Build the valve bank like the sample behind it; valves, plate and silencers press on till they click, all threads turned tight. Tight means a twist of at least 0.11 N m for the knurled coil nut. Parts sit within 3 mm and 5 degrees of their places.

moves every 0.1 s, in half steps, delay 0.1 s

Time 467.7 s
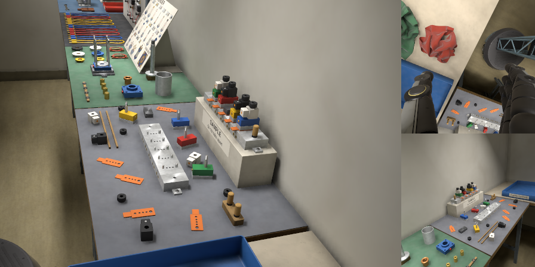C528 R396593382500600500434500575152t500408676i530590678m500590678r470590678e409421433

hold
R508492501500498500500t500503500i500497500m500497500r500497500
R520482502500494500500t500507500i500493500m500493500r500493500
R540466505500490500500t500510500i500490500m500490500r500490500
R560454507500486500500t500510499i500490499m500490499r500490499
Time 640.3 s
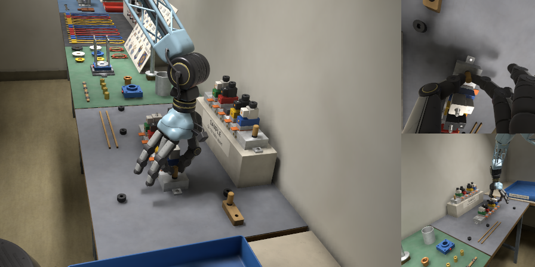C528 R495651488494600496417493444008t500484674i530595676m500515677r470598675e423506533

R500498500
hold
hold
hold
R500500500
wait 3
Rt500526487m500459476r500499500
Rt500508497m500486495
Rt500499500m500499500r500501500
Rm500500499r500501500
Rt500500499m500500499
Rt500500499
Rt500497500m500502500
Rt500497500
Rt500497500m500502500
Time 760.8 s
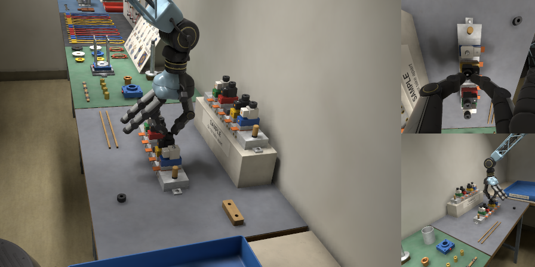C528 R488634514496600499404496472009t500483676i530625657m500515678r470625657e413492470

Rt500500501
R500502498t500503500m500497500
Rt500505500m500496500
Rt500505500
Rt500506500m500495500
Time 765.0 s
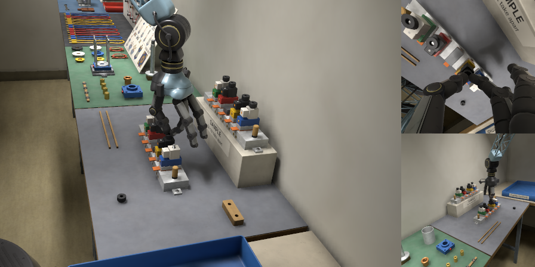C528 R488634513502600499584498445000t500488676i530595676m500512678r470596676e406484526

R500524500500604500500
R502524500498600502500
R502524502498584502500
R502524502498564500500
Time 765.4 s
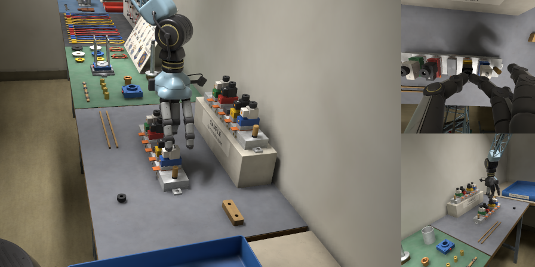C528 R488634513500600498526498403000t500488676i530595676m500512678r470596676e406488537

R500524500498554500500
R502524500500550502500
R502524500500550502500
R500524500498550500500
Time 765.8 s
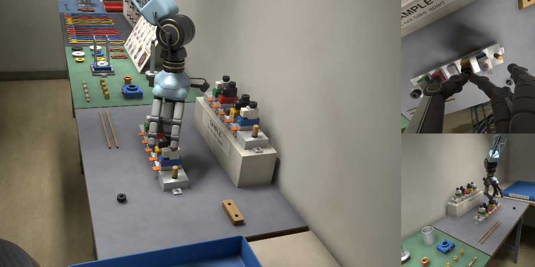C528 R488634513499600497484497401000t500489676i530595676m500512678r470596676e406491543

R500524502498550500500
R500524502498550502500
R500524500500550502500
R500524500500550502500
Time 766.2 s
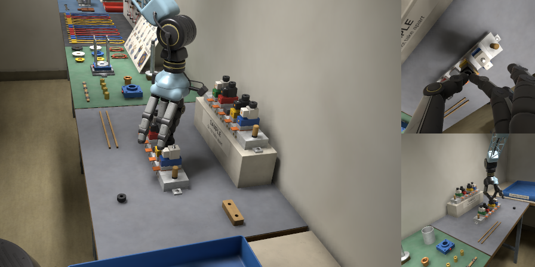C528 R488634513498600498451497413000t500489676i530595676m500512678r470596676e406494548

R500524500498550500500
R500524502498552502500e508532533
R500524502498552502500e508532531
R500524502500550502500e509530527
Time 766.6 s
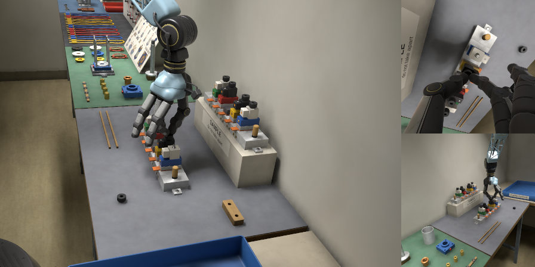C528 R488634513497600498424497435000t500489676i530595676m500512678r470596676e406497553

R500524500500550500500
R500524500500550502500
R500524502498550502500
R500524502498552502500
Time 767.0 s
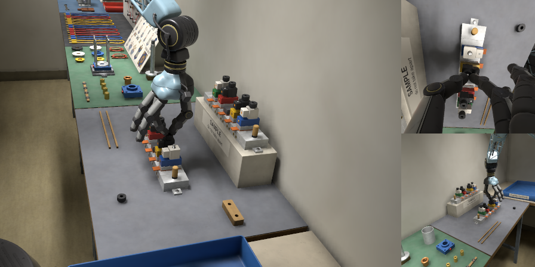C528 R488634513497600500406497466000t500489675i530595676m500512678r470596676e406500557

R500524502500552502500
R500524502500550502500
R502502500500492500500
hold
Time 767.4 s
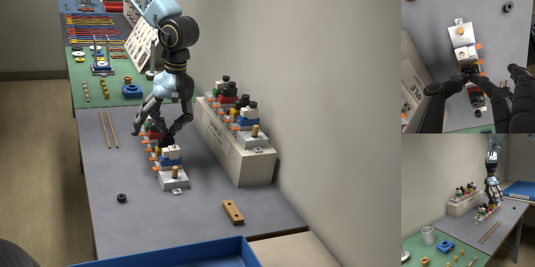C528 R488634513496600501400496500000t500489675i530595676m500512678r470596676e407503561

hold
hold
hold
Rt500523488m500463478
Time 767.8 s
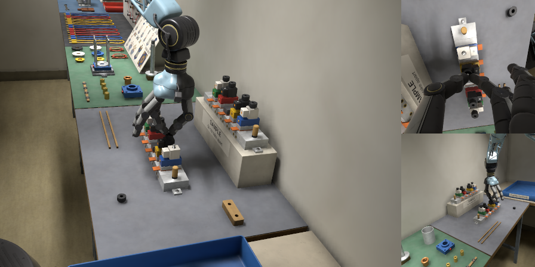C528 R488634513496600500401496488000t500490675i530595676m500512679r470596676e406502560

R502500500t500516492i500508496m500471485r500507496
Rt500503497i500517491m500489494r500520488
Rt500493500i500525485m500502499r500521487
Rt500492501i500516489m500504500r500518487
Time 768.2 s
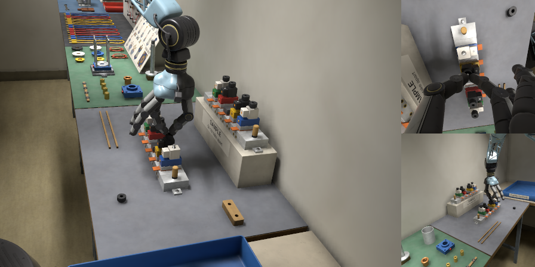C528 R488634513496600500401496488000t500489675i530607670m500512678r470609669e406502560

Rt500492501i500513490m500505500r500512490
R500500500t500496501i500505496
Ri500505496m500501500
R498494500500498500500i500504496r500502499
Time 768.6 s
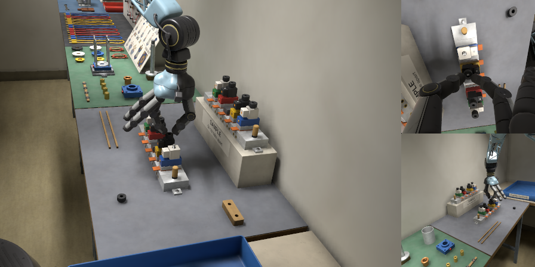C528 R488634513496600500401496488012t500482676i530622660m500517678r470623658e406502560

R498484498500494500500i500502498
R495478491500480500500i500503497
R492482485500458500500
R487490478500438500500
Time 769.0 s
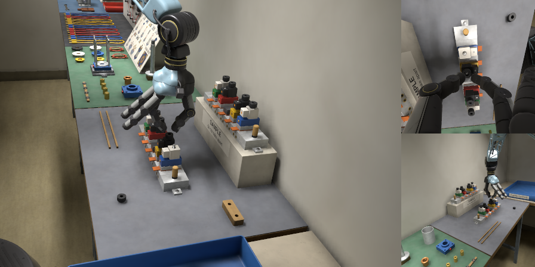C528 R488631512496600500402496478012t500482676i530622659m500516678r470625657e405500559

R483494474500422500500
R482496470500412500500
R482498468500408500500
R482500468498408500500
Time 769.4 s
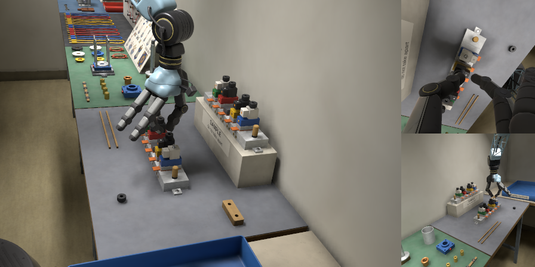C528 R484630506497600498430496429012t500482676i530622659m500516678r470625657e404492550

R482500468498408500500
R480502469500408500500
R480504467500408500500
R480504467500410500500
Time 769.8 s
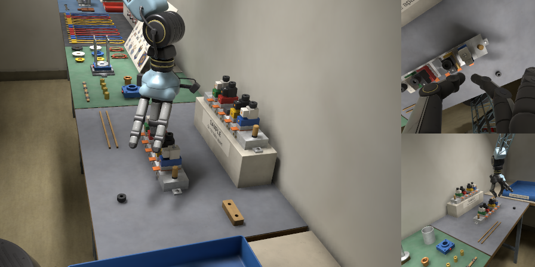C528 R480630500499600496489496401012t500482676i530622659m500516678r470625657e402485538

R482504469500410500500
R480504467500408500500
R480506465500408500500
R480506467500408500500
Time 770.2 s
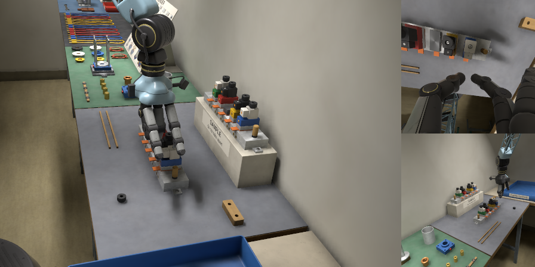C528 R477631493502600496553496415012t500482676i530622659m500516678r470625657e401479525

R482508468500408500500
R482508468500408500500
R480508467500410502500
R480508467500410502500
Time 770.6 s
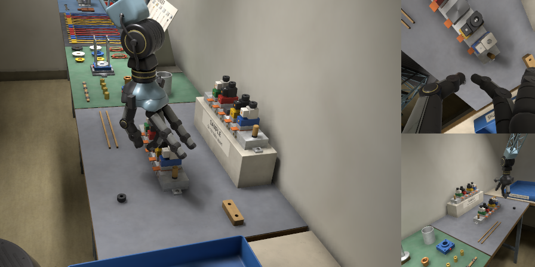C528 R473633486504600498594496466012t500482676i530622659m500516678r470625657e400475510

R480510467500408500500
R480514465502406500500
R480514465502404500500
R480516465500404500500
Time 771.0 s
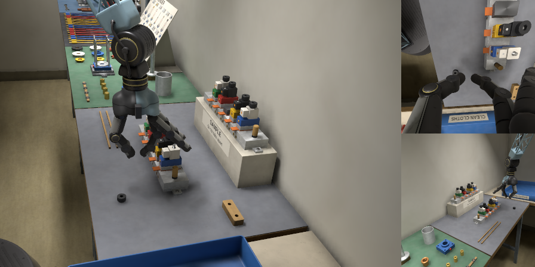C528 R469635480504600501595496532012t500482676i530622659m500516678r470625657e398474496

R480518465500404500500
R480522465500404500500
R482526466500406500500
R484528470500416500500
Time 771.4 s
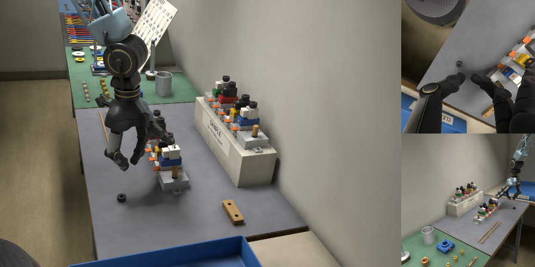C528 R465639473502600503552496585012t500482676i530622659m500516678r470625657e398475480

R485530476500430500500
R490530483500450500500
R493528489500470500500
R497518496500486500500
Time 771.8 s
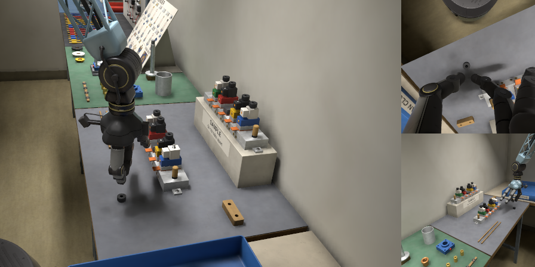C528 R462645468501600504509496600012t500482676i530622659m500516678r470625657e399479469

R498508500
hold
R500500500
hold
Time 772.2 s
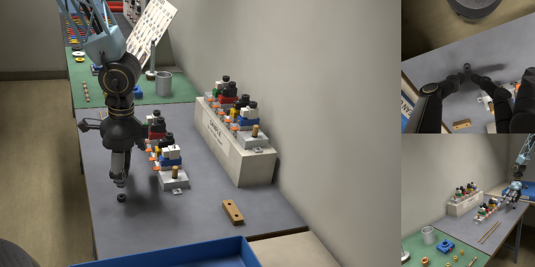C528 R462647468501600504505496600012t500482676i530622659m500516678r470625657e400480468

hold
R498514502
R498528502500502502500
R498542502
R498546502
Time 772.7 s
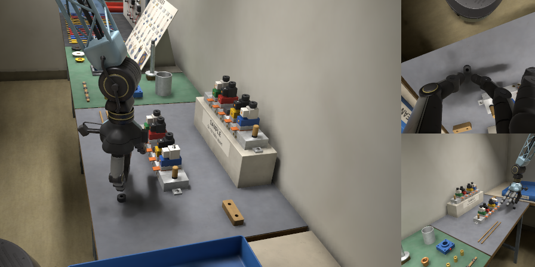C528 R462651468500600504506497600012t500482676i530622659m500516678r470625657e402482467

R498540504
R500528502
R500512500
hold
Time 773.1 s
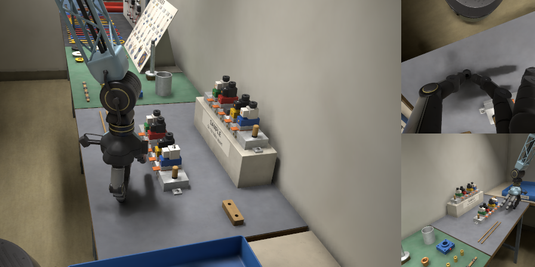C528 R461658468500600503506497600012t500482676i530622659m500516678r470625657e407487467

R498500500
hold
hold
hold
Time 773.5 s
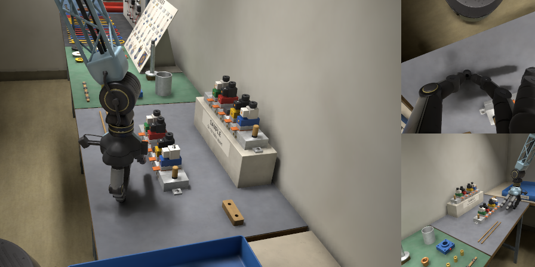C528 R461658468500600503506497600012t500482676i530622659m500516678r470625657e408487467

Rt500502500i500502498m500498500
Rt500505500m500495500
Rt500505500m500495500
Rt500505500i500503497m500495500
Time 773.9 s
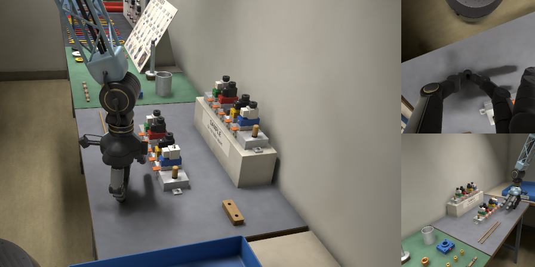C528 R461658468500600503506497600007t500484676i530621660m500514678r470625657e408487467

Rt500505500m500494500
R500502500t500505500m500499500
Rt500506497i500502498m500490495r500498501
Rt500512494i500499501m500479489r500495504
Rt500517490i500495504m500470483r500493506
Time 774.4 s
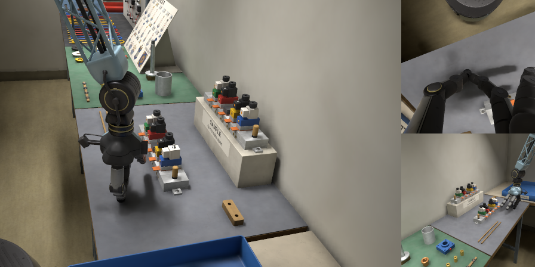C528 R461658468500600503506497600000t500488676i530621661m500512679r470624658e408487467

Ri500493505r500492506
Ri500492506r500492506
Rt500518491i500492505m500471484r500492506
Ri500492505r500492505
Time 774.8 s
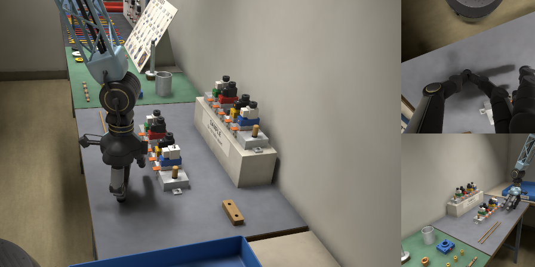C528 R461658468500600503506497600001t500488675i530613666m500511679r470615665e408487467

R500498500i500493504r500492505
R502486502500498500500i500493504r500492505
R503472504500494500500i500493504r500492505
R512460514500480500500i500494503r500492504
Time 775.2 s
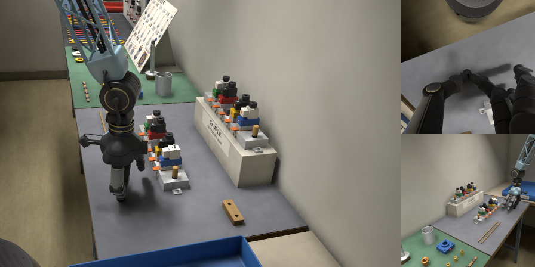C528 R461657468500600504506497600001t500488675i530604672m500511679r470605671e407486467

R523454523500462500500
R536448537500442500500
R544444548500426500500i500497501r500497501
R554438555500410500500
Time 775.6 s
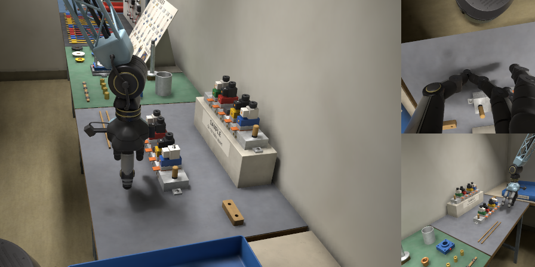C528 R466648473499600503481497598001t500488675i530598675m500511679r470597675e403483467

R559438562500402500500
R561440564500398500500
R561444564500398500500
R559452562500402500500
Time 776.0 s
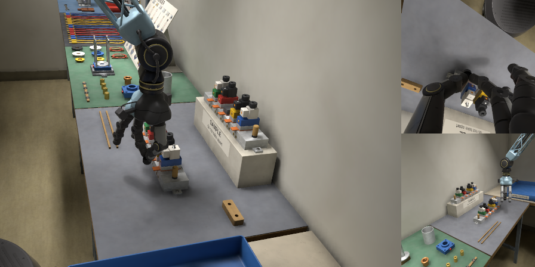C528 R477635485497600501423497564000t500488675i530595676m500511679r470595676e402483465

R555462557500408500500
R546474548500422500500
R537486539502436498500
R525502527502456498500
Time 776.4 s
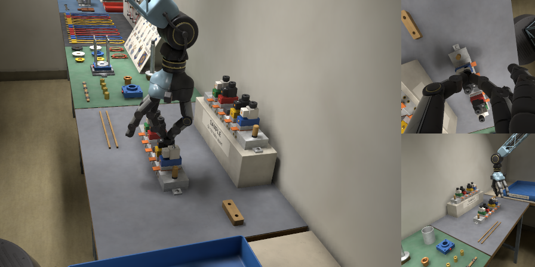C528 R489627497496600499400496503000t500488675i530595676m500511679r470595676e406487463

R516512518500474500500
R507510509500488500500
hold
hold
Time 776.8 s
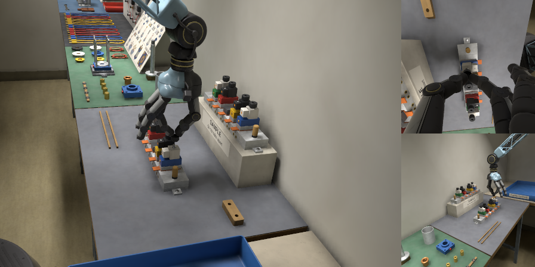C528 R493628501496600499402496480000t500488675i530595676m500511679r470595676e410491463

R500500500
hold
hold
R498506502
